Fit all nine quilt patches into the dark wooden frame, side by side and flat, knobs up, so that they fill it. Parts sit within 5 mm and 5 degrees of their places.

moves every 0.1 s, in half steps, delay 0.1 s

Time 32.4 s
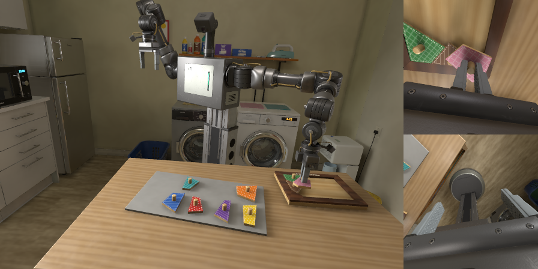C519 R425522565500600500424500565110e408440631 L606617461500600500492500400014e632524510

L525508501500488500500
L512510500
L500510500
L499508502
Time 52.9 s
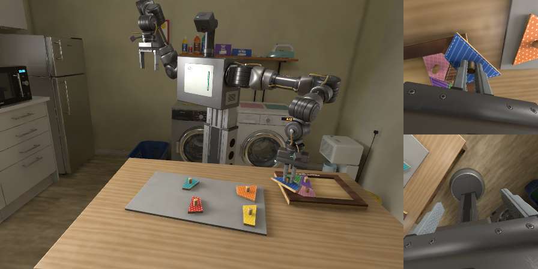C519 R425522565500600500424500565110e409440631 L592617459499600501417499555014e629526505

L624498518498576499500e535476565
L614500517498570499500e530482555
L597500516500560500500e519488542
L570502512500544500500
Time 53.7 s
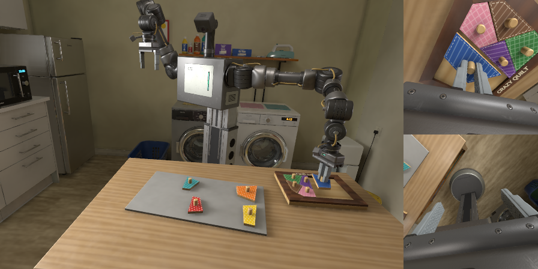C519 R425522565500600500424500565110e409440631 L624619464500600501470500595014e635522517

L500506500
L500504500
hold
hold
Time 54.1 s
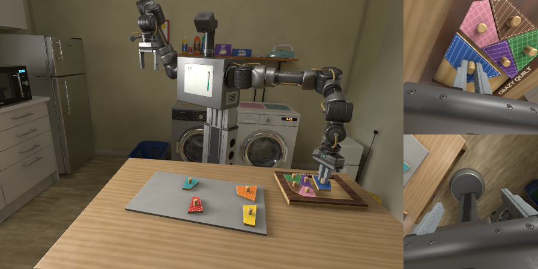C519 R425522565500600500424500565110e409440631 L624620464500600501470500595014e635522517

hold
L499508502
L499518502
L499526502
L498528499
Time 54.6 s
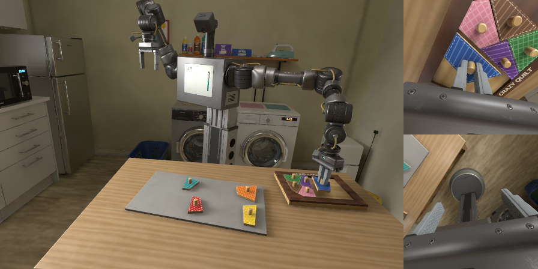C519 R425522565500600500424500565110e409440631 L624622465500600501470499595014e634523516

L500526500
L500522500
L498516499
L494512499
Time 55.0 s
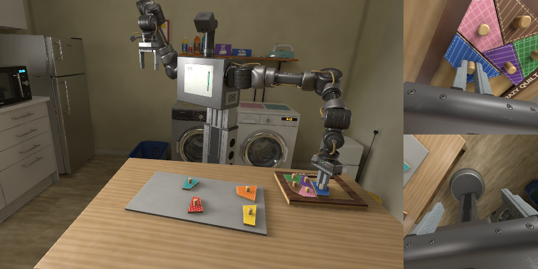C519 R425522565500600500424500565110e409440631 L624627464500600501470499595014e634524514

L496508500
L498506499e502510501
Re498500499 L500504500e502508504
hold
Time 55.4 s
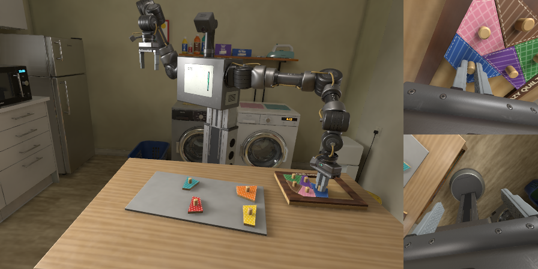C519 R425522565500600500424500565110e409440631 L624629464500600500470500595014e634525513

hold
hold
hold
L500502500500500500513
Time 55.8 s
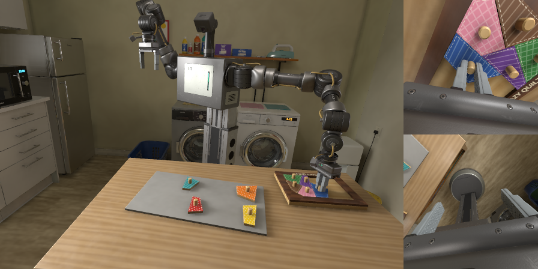C519 R425522565500600500424500565110e408440631 L624629464500600500470500595014e634525513

hold
hold
hold
hold
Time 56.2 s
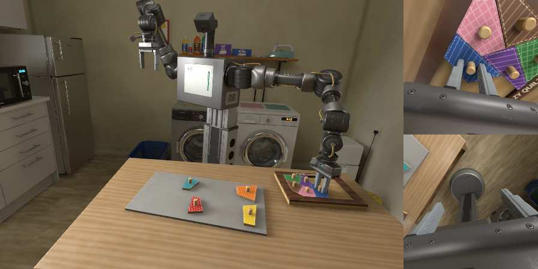C519 R425522565500600500424500565110e408440631 L624629464500600500470500595027e633525513

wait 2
L500488500
L500476500
L496462500
L486456501500500500509
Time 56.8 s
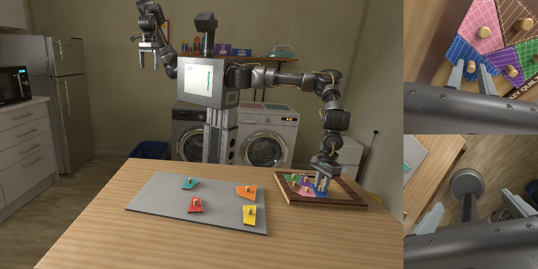C519 R425522565500600500424500565110e409440631 L624626464500600500470500595027e634524515

L465458500500498500500
L440468499500496500500
L410484495500494500500
L385494494500492500500
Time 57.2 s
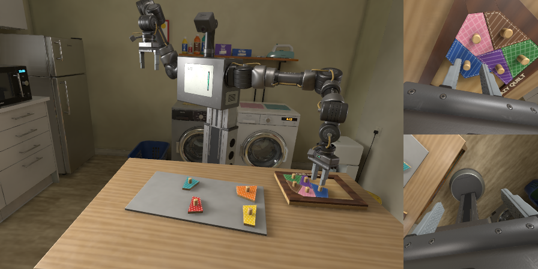C519 R425522565500600500424500565110e409440631 L615619464500600500468500595036e634523514

L367500493500492500500e469518439
L363500495500492500500
L359500495502492501500
L359500497502490501500
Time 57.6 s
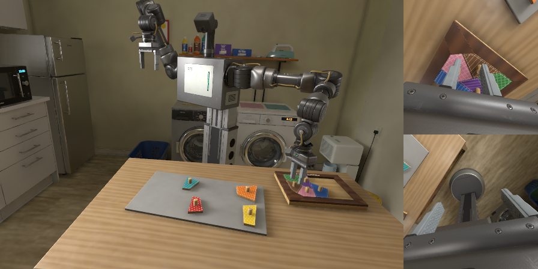C519 R425522565500600500424500565110e409440631 L590619462501600500463501593036e626526500

L359500495500490500500
L363502495500490500500
L374508497500492500500
L390516497499494502500
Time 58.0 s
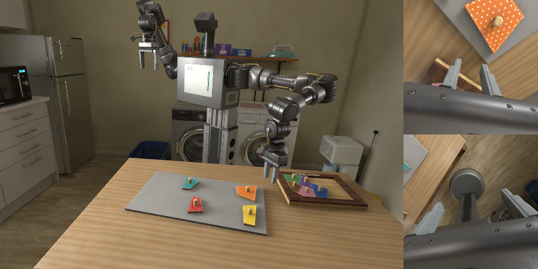C519 R425522565500600500424500565110e409440631 L562619461501600500457500590036e610528483

L420520497499496502500
L450522498502496501500e454506468
L477518500
L491512499
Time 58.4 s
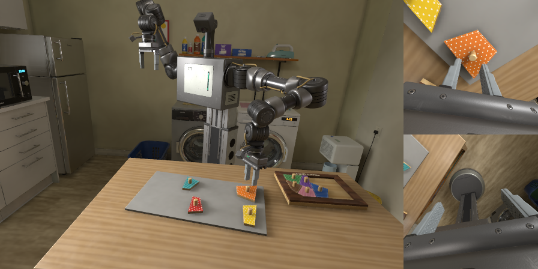C519 R425522565500600500424500565110e408439631 L547623461500600500454500589036e600530475

hold
hold
hold
L500506500
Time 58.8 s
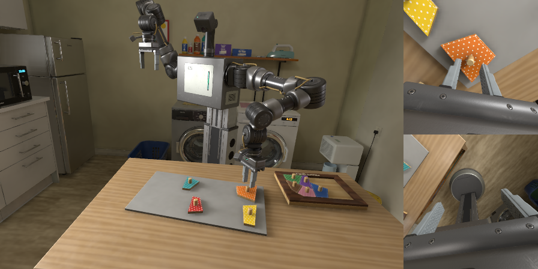C519 R425522565500600500424500565110e408440630 L547624461500600501454500589036e600530475

L499514497
L501526498
L500530500
L500528500
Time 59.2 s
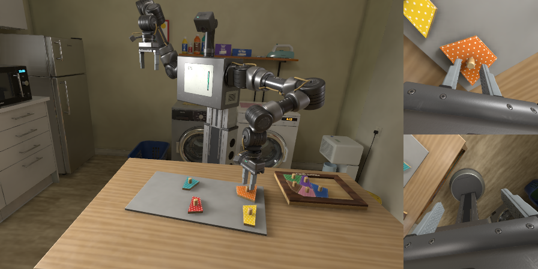C519 R425522565500600500424500565110e408440630 L547629460500600501454500589036e599532475

L500520500
L500512500
hold
hold
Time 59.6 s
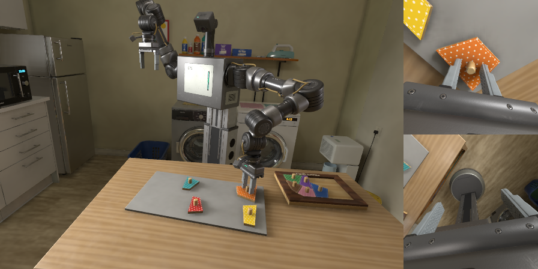C519 R425522565500600500424500565110e408440631 L547631460500600501454500589036e598533474

L500498500500500500464
hold
hold
hold
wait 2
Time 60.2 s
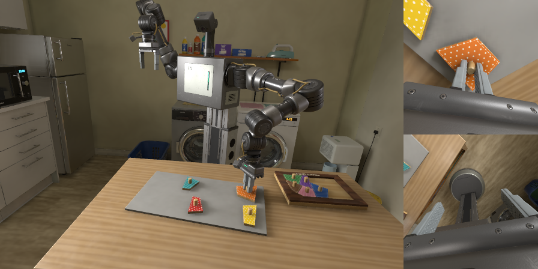C519 R425522565500600500424500565110e408440630 L547631460500600501454500589014e598533474

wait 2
L500492500
L500482500
L500468500
L503458502
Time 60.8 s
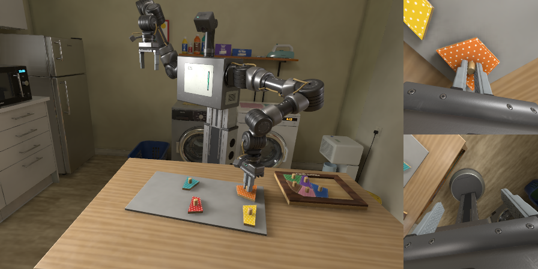C519 R425522565500600500424500565110e408440630 L547629460500600500454500589014e599532475

L515450507
L533450511500502500500
L565460520500504500500
L593474528500504500500
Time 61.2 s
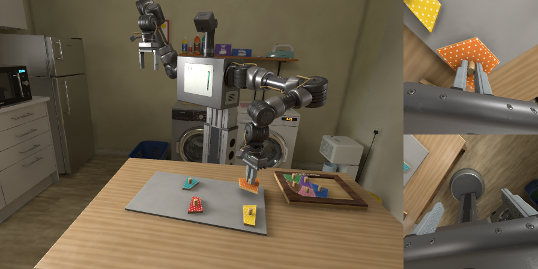C519 R425522565500600500424500565110e408440630 L551620461500600500455500589014e606528480

L622486534500506500500
L638496538500506500500e600486606
Re503504502 L643500541500508500500e595490618
L645500542500508500500e586484621
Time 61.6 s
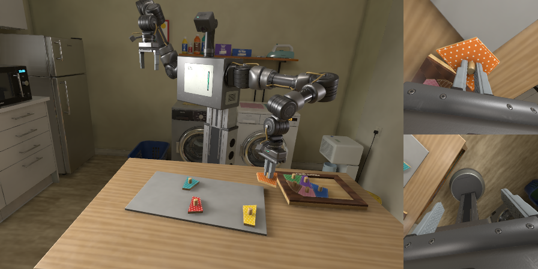C519 R425522565500600500424500565110e409440631 L575618468500600500458500591014e625526500

L645498542500508500500e569468618
L648500542501506498500e558468614
L644498540499506497500
L642498539498508499500
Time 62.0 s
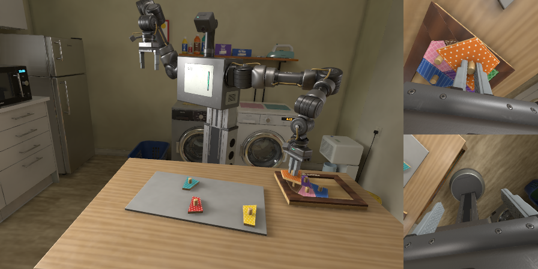C519 R425522565500600500424500565110e409440631 L604618477500600500463500593014e637520522

L631500539500508500500
L613500533500506500500e516484563
L582502523e508494537
L552504515e504500521
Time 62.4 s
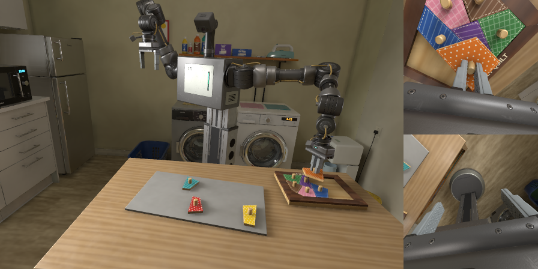C519 R425522565500600500424500565110e409440631 L629617484500600500467500594014e641517536

L525508505501502498500
L511510502
L500510500
hold
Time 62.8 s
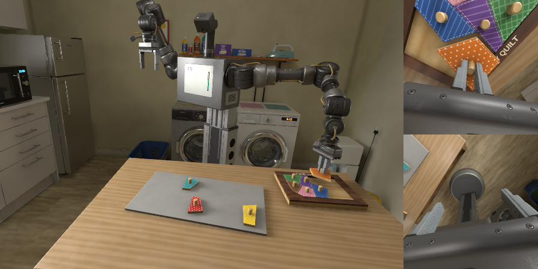C519 R425522565500600500424500565110e409440631 L634619485500600501468500595014e641517536

L498502499
hold
L500500500
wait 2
L499508502
L499518502
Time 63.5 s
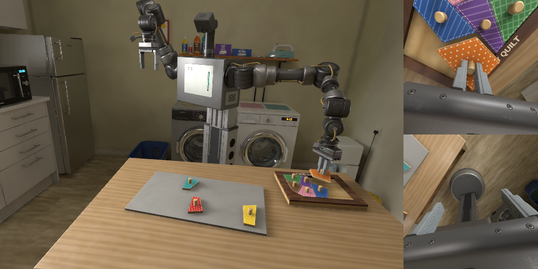C519 R425522565500600500424500565110e409440631 L634620485500600501468500595014e641517536

L500526500
L500528500
L500526500
L499522502
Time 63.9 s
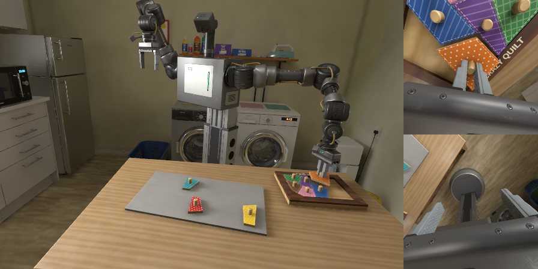C519 R425522565500600500424500565110e409440631 L634625485500600501468499595014e640520534

L496516502
L493512503
L493508503e503514507
L497508501e502508504
